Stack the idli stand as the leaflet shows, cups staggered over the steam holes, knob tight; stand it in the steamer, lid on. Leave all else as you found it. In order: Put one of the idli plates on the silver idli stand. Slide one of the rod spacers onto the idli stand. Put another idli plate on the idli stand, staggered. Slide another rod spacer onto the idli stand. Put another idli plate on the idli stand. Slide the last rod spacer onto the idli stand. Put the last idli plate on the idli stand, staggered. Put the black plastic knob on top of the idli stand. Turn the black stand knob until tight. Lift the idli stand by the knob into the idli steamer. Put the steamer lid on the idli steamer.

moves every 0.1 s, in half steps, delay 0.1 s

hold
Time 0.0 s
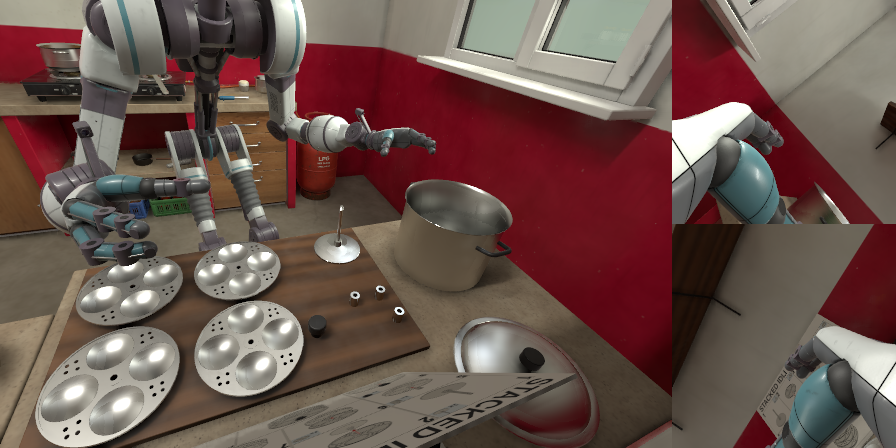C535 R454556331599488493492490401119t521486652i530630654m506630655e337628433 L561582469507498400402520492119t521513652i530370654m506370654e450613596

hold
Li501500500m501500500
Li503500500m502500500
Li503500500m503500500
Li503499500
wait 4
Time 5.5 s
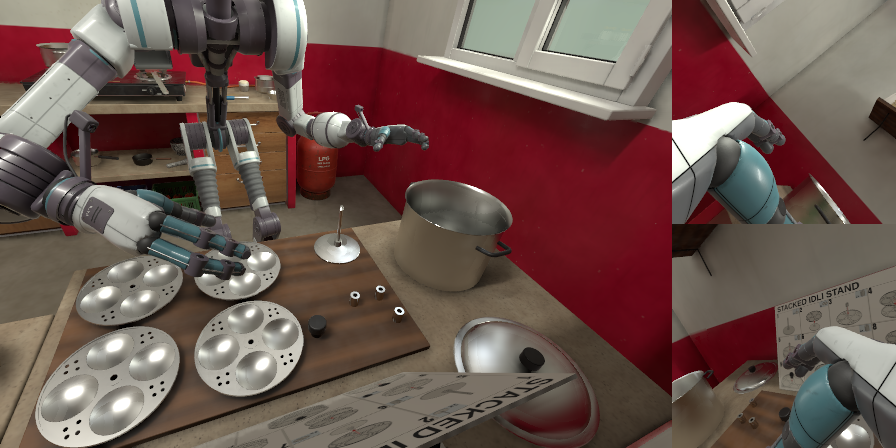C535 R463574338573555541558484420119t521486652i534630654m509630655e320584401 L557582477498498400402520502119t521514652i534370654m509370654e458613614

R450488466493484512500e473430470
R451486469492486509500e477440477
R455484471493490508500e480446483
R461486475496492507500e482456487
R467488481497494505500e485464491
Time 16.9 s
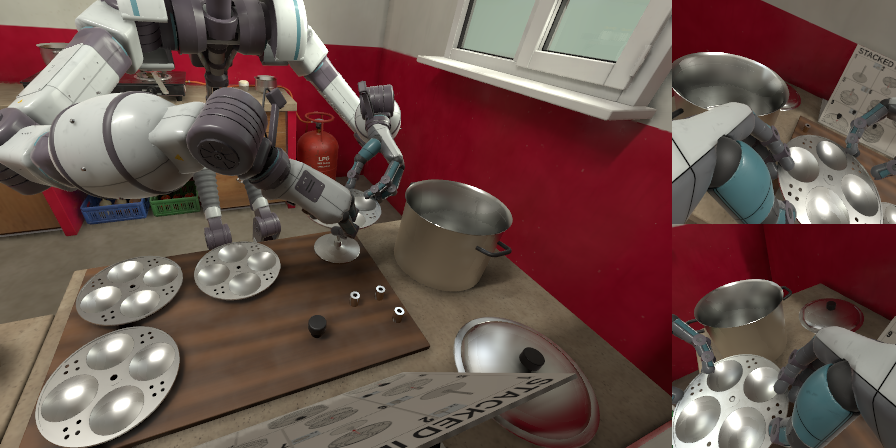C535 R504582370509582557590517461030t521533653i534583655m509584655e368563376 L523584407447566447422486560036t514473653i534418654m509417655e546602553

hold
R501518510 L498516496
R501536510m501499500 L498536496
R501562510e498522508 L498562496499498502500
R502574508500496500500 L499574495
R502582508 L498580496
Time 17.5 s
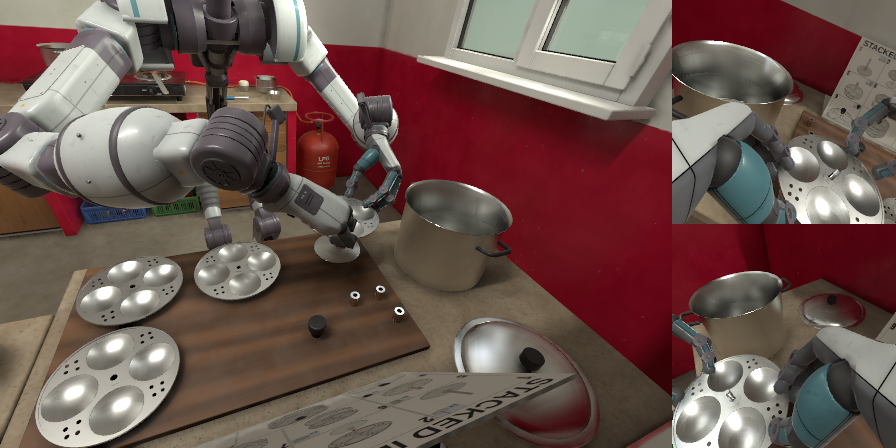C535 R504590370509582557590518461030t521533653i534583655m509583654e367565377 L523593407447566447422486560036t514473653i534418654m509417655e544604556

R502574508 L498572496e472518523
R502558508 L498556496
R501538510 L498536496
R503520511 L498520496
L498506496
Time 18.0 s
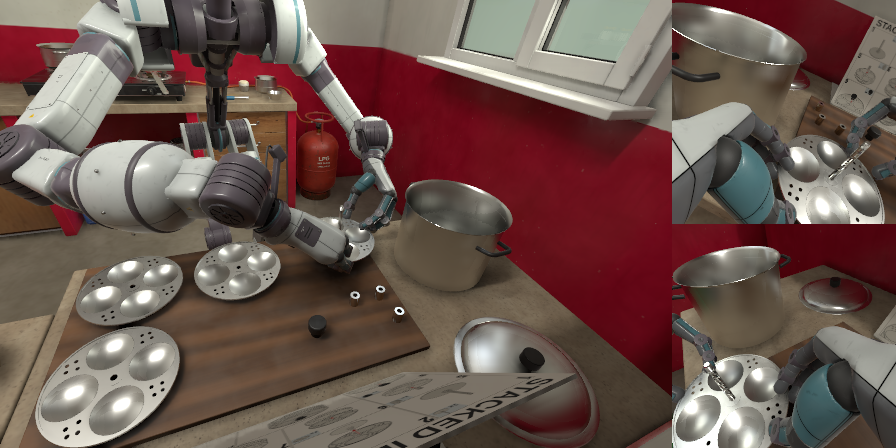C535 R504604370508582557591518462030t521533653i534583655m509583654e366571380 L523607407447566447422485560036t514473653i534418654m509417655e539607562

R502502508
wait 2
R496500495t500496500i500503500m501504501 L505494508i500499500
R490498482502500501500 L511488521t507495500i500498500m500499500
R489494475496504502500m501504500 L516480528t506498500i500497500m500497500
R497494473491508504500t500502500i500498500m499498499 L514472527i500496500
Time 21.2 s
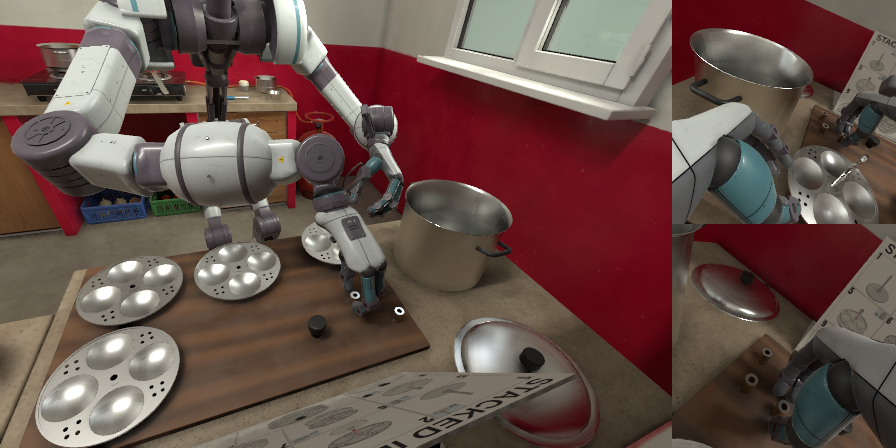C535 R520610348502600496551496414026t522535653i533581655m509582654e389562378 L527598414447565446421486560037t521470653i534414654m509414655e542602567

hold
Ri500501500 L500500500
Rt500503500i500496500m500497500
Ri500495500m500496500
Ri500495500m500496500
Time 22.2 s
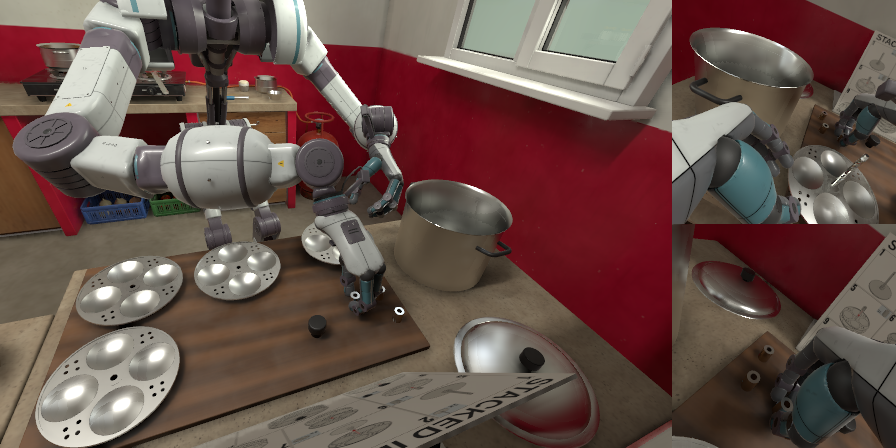C535 R520611348502600496551496414011t522540653i534571655m509573654e389563378 L527599414447565446421486560037t521470653i534414654m509414655e542602567

Rt500499500i500498499m500495500
Rt500502499i499499499m500499499
Rt501507498i499498499m500499498
Rt501509498
Rt501506499m500499500
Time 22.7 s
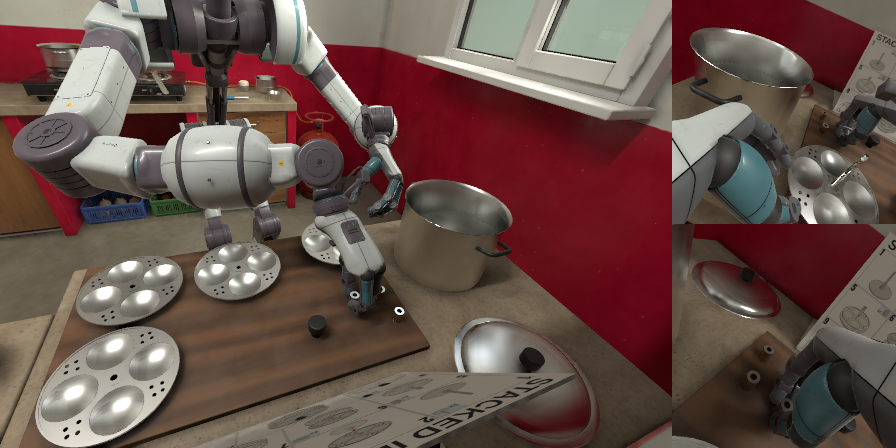C535 R520611348502600496551496414008t522542653i534569654m509571654e389563378 L527599414447565446421486560037t521470653i534414654m509414655e542602567

Rt500505499
Rm500498499
hold
hold
R499480502t500506498m499498499
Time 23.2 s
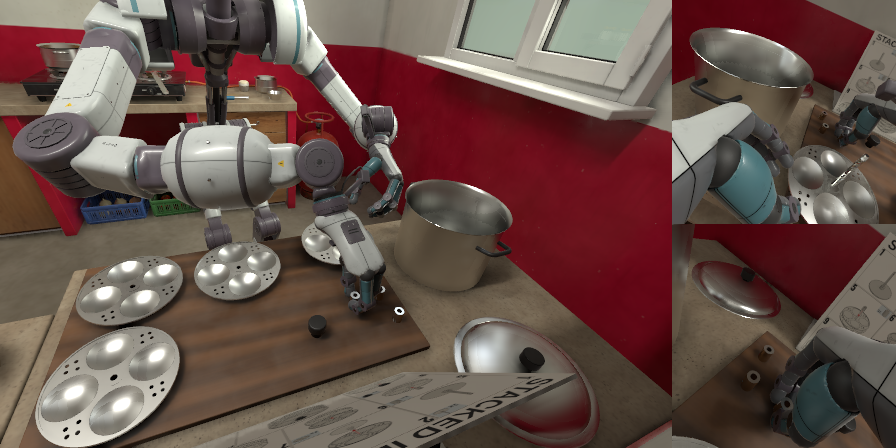C535 R520611348502600496551496414008t522542653i534569654m509572654e389563378 L527599414447565446421486560037t521470653i534414654m509414655e542602567

R498456508i499496499m499497499
R495434525t501507498
R491428546i499495499e495472488
R488426563t501507498m500496499e497472489
R485428572e499474490
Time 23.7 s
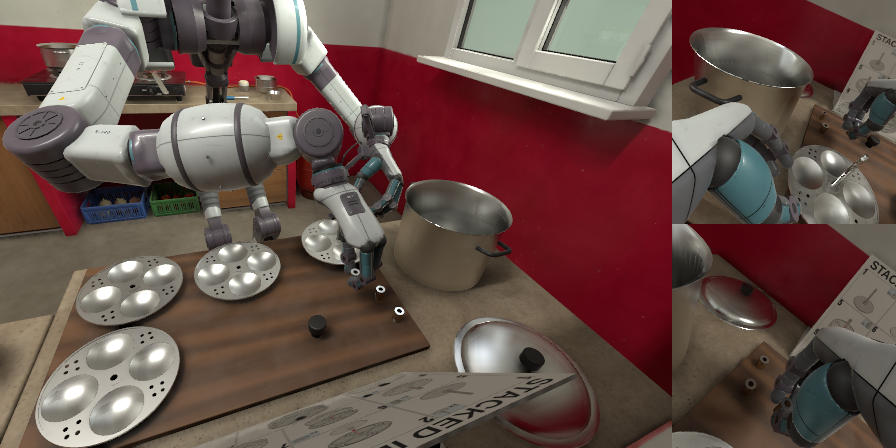C535 R519598355502600496551495414007t522543652i534568655m508571654e388560377 L527599414447565446421486560037t521470653i534414654m509414655e542602567

R485430577t501508498e504478493
R485430577e509478493
R485432577e513478494
R484438581e516480496
R482458585e517488499
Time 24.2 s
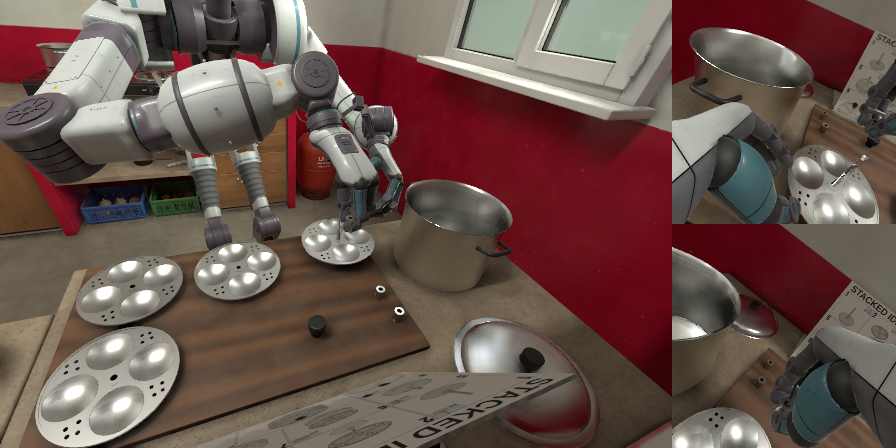C535 R515580374503600496551495414006t522543653i534568655m509571654e389554375 L527599414447565446421485560037t521470653i534414654m509414655e542602567

R483476583
R487502565
R494514541
R497518517
hold
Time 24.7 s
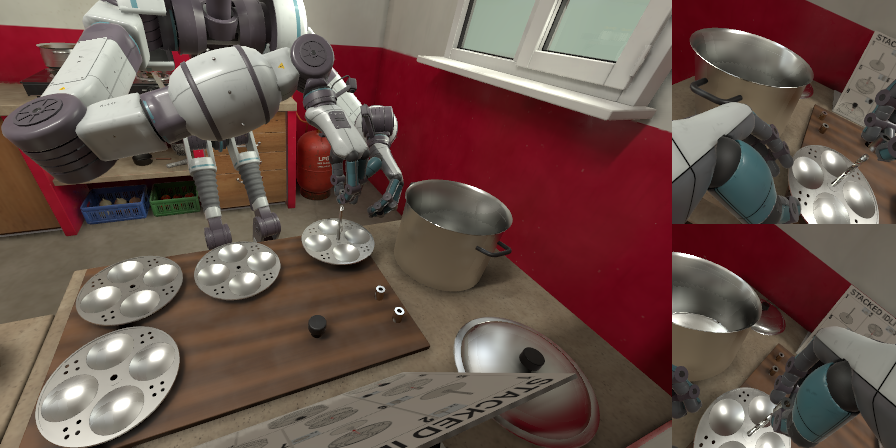C535 R512578389503600496551495414006t522543653i534568655m509571654e392554375 L527599414447565446421486560037t521470653i534414654m509414655e543602567

hold
hold
hold
R502506501
R503512499
R501516498
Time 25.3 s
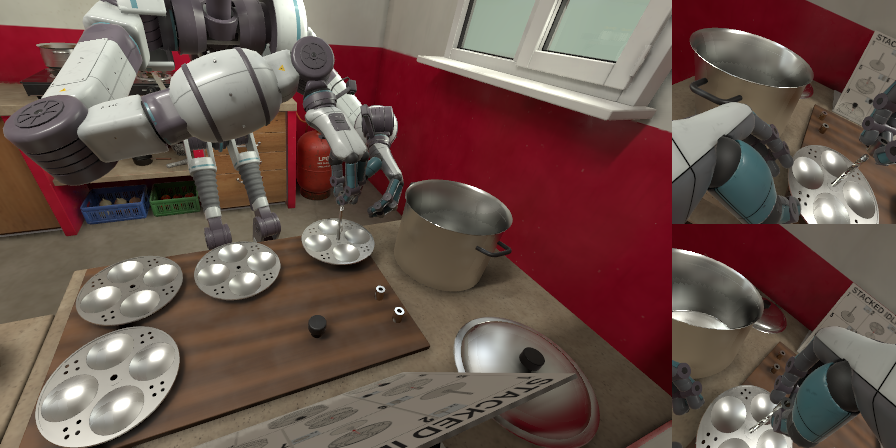C535 R512579390502600496551496414006t522543653i534568655m509571654e392555376 L527599414447565446421486560037t521470653i534414654m509414655e543602567

R501514498
R500512500
R500512500
hold
hold
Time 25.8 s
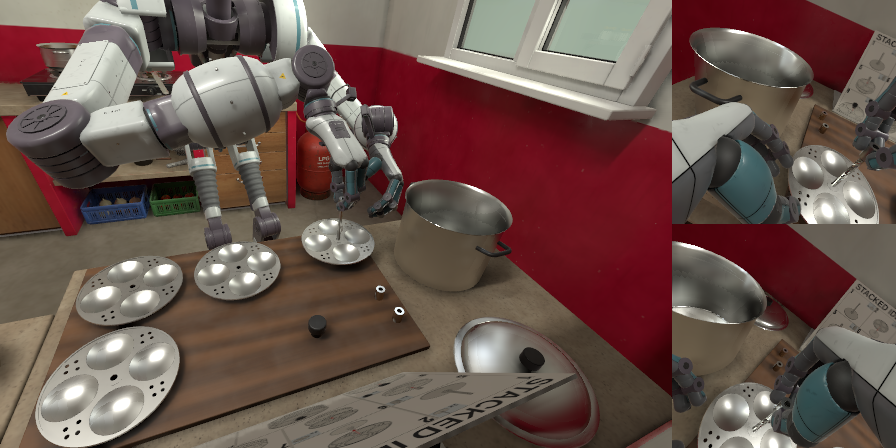C535 R512582389502600496551496414006t522543653i534568655m509571654e391557376 L527599414447565446421486560037t521470653i534414654m509414655e543602567

R500500500
Rt500507498i499495498
hold
R500510500
R500528500e494508503
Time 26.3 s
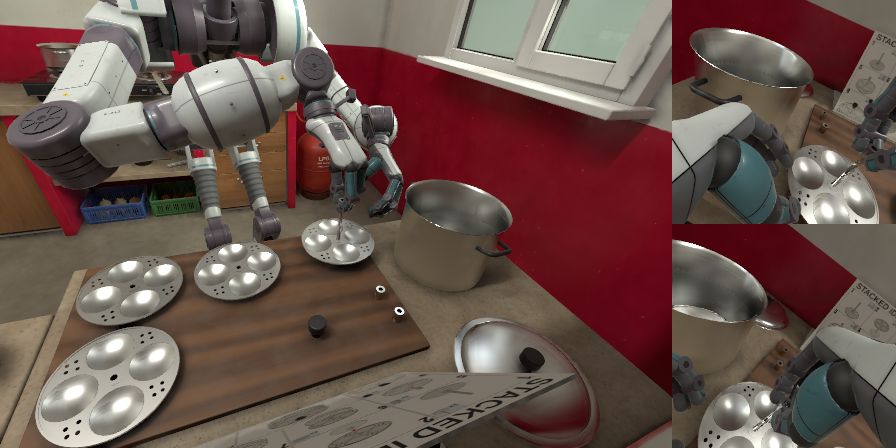C535 R512583389502600496551496414006t522543653i534568655m509571654e391557376 L527599414447565446421486560037t521470653i534414654m509414655e543602567

R500550500e490518506
R500566500e486526508
R499572502
R500564500
R500552500
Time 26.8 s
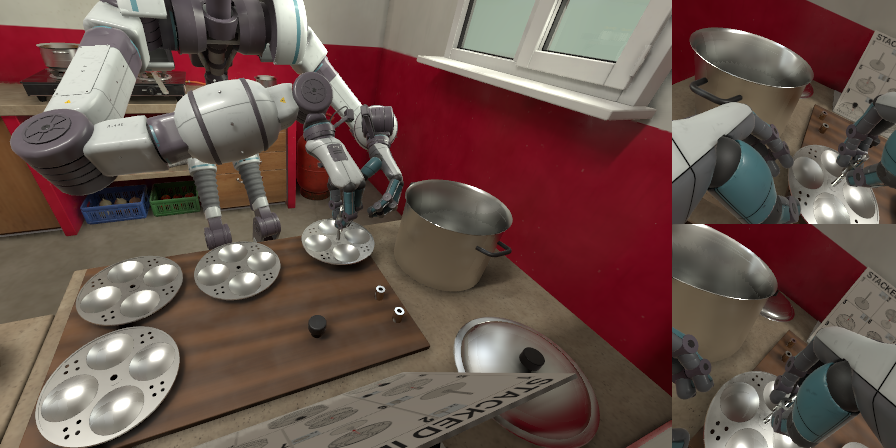C535 R512595389502600496551496414006t522543653i534568655m509571654e389562378 L527599414447565446421486560037t521470653i534414654m509414655e542602567

R500536500
R500520500t500504499i499498499m500498499
R500508500t500499500i500499500m500499500
Ri500501500m500501500
hold
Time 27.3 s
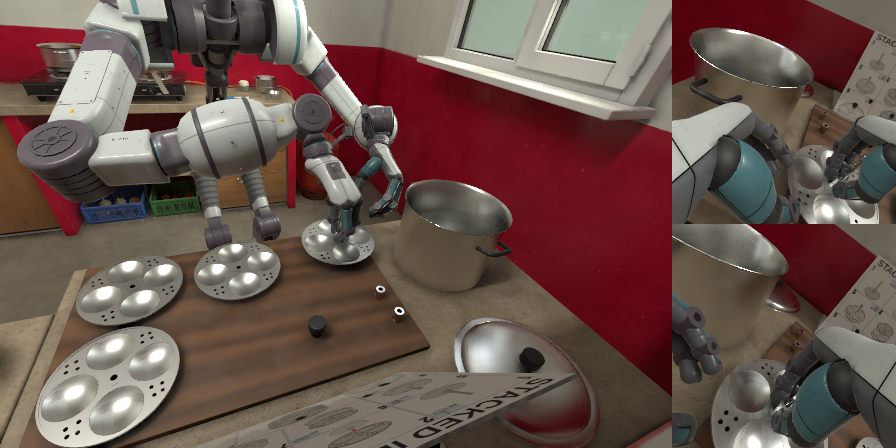C535 R512603389502600496551496414007t521542653i534568655m509571654e387567380 L527599414447565446421486560037t521470653i534414654m509414655e542602567

Rt500499500i500501500m500502500
Ri500502500m500502500
Rt500495500i500506500m500506500
Rt500495500i500509500
Rt500497500
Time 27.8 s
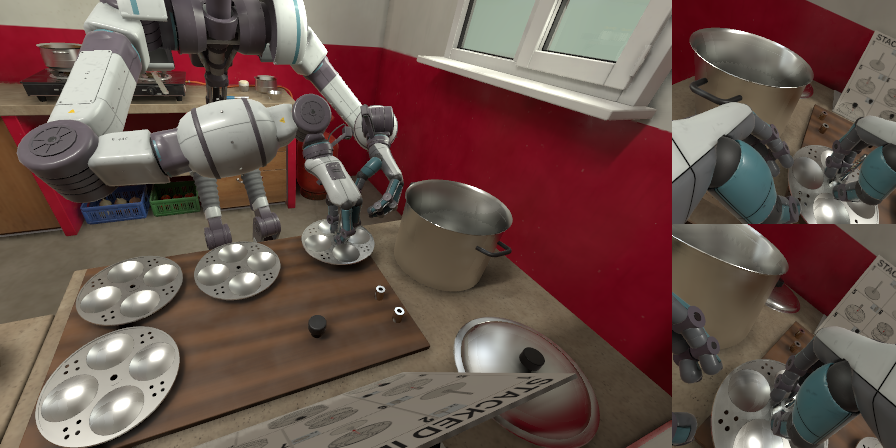C535 R512603389502600496551496414013t521539653i534571655m509574654e387567380 L527599414447565446421486560037t521470653i534414654m509414655e542602567

hold
Rt500501500
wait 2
R500480500t500497500i499504500m500505500 L478500498499502497500t500497500i500503500m500503500
R495462497t500495500i499506500m500506500e502476489 L454502496499504497500t500496499i500501500m500502499
R472456484 L425502493499508497500t501487497i499506499m500507498
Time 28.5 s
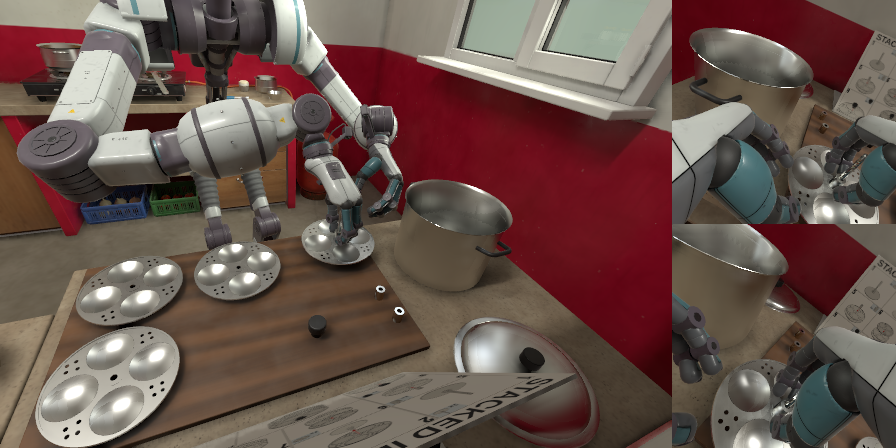C535 R512603389502600496551496414023t521536653i534579655m509579654e387567380 L526599414447565446421486560036t521470653i534414654m509414655e542603567

R444468465 L411502489499508495500t500499500i500502500m500501500
R422486443503498495500e399490487 L400504480500510493500t500495499i500503499m500503499
R414498429507496488500t500501500i500499500m500499500e371492491 L397504474500510493500t499505502i500499501m500498501
R411506419509496485500e356494501 L400504464500512493500e473532435
R413508419510496483500e357494511 L404504455500512493500t500504501e471532427
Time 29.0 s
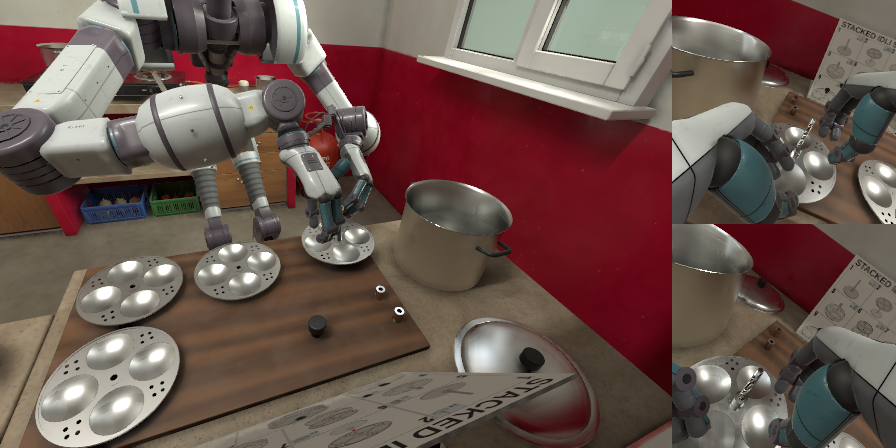C535 R499596379506600498551495414032t521532653i533584655m509584654e370562376 L504599410447568449425490566024t522463652i534418654m509419653e535611558

R414506417508496482500e360490517 L410504444500514493500e470528417
R414510417508496482500e367488521 L416506438500514493500e467528411
R414508417508496482500e374484525 L422504428498514492500e469522407
R414508417510496483500e383480529 L427504422498512492500e471516404
R414508417510496483500e391476531 L431502420498514492500
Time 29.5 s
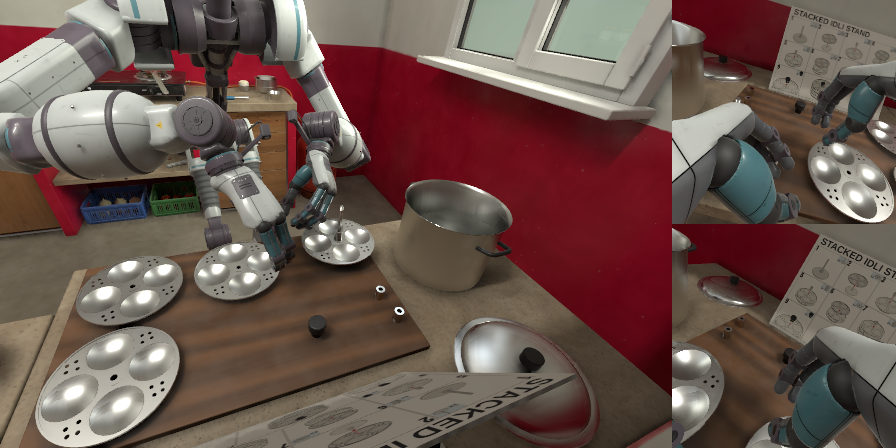C535 R478598359520598506554494416030t521533653i533583655m509583654e337559380 L482601397446571455433496574030t521467653i533417655m509417654e528618537

R415510415508496482500e402474533 L432504418498514492500
R414510417508496482500 L435504417498514492500
R414508417508496482500 L436504416498512492500
R414510417508496482500 L439504415498512492500
R415510415508496482500 L441504412496512491500e470488413
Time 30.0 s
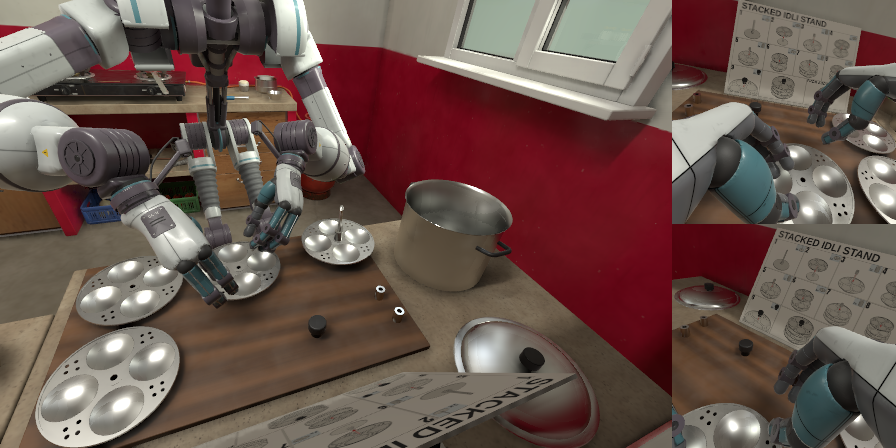C535 R457600339533593514556492418030t521533653i533583655m509583654e313553388 L464602376446574460442501581030t521467653i533417655m509417654e520619513

R415508415510496483500 L448504407495512492500
R414510417510496483500 L457504405497512494500
R414510417508496482500 L467504402499512495500
R415510415508496482500e483502513 L477504398498512492500
R414510417508496482500 L489504396497510494500
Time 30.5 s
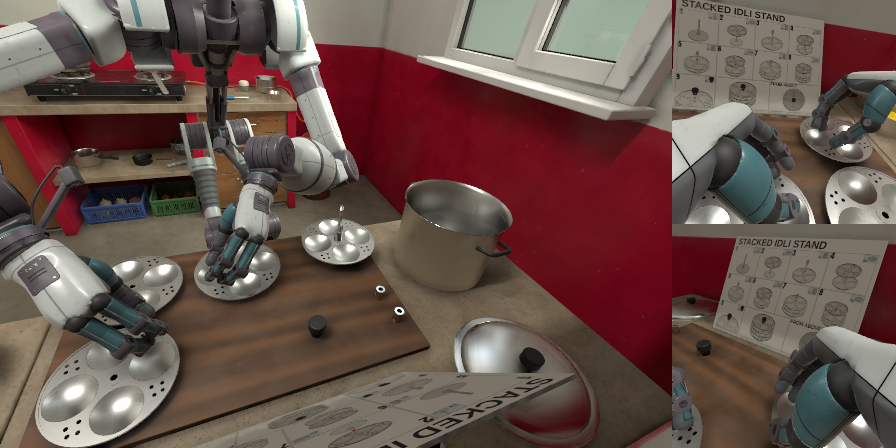C535 R436602319546586523559490420030t521533653i533583655m509583654e302550394 L452603353447577465452506587030t521467653i533417655m509417654e513614490

R417508416508496482500 L498504397497510494500e490454422
R419510422507496483500 L508504400497508494500e493454429
R425510426508496486500 L513500408497508494500e493454433
R441508442507496488500 L512502425e490464450
R458506457505498491500 L511500446498504499500
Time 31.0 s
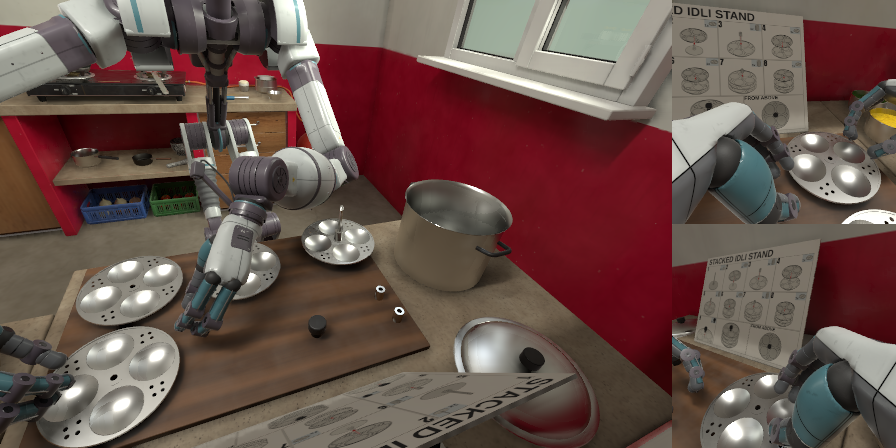C535 R416604299556577531560488421030t521533653i533583655m509583654e304555395 L450604328449580469461510591030t521467653i533417655m509417654e510602471

R478502478 L507500472
hold
hold
hold
L501502498
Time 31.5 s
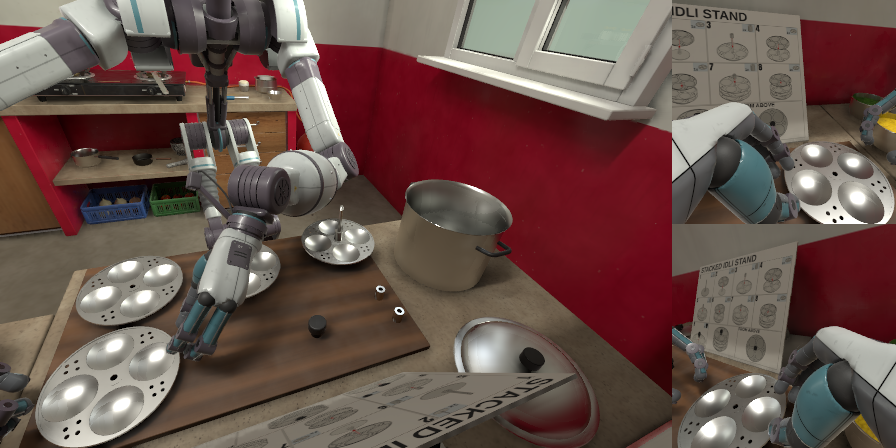C535 R410604294559574533560487421030t521533653i533583655m509583654e307558394 L452604321449580470463511592030t521467653i533417655m509417654e509598466

L501502498
hold
R501500498
hold
hold
